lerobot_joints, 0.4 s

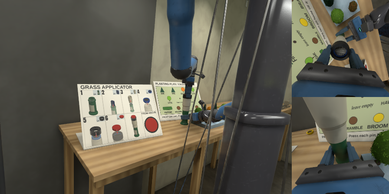R joints -16 -9 65 142 -19 33, 487 -54 51, 84 44 -31, 47 -88 0, 41. L joints -33 23 84 0 -107 109, 488 -53 203, 0 0 -100, -97 26 0, 56. Torso joints 845. Base. Camera -559 440 372, 96 -19 -18, -18 -98 7
{"right_j1.pos": -15.9, "right_j2.pos": -8.5, "right_j3.pos": 65.4, "right_j4.pos": 141.9, "right_j5.pos": -18.6, "right_j6.pos": 32.7, "right_grip.pos": 44, "left_j1.pos": -33.4, "left_j2.pos": 22.7, "left_j3.pos": 84.4, "left_j4.pos": -0.2, "left_j5.pos": -106.9, "left_j6.pos": 108.5, "left_grip.pos": 60, "t1.pos": 845.0, "forward.pos": 0.0, "left.pos": 0.0, "turn_left.pos": 0.0}

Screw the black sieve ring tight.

{"right_j1.pos": -15.9, "right_j2.pos": -8.5, "right_j3.pos": 65.5, "right_j4.pos": 141.7, "right_j5.pos": -18.4, "right_j6.pos": 32.7, "right_grip.pos": 33, "left_j1.pos": -33.3, "left_j2.pos": 22.6, "left_j3.pos": 84.4, "left_j4.pos": -0.1, "left_j5.pos": -106.8, "left_j6.pos": 77.6, "left_grip.pos": 50, "t1.pos": 845.0, "forward.pos": 0.1, "left.pos": 0.1, "turn_left.pos": 0.0}
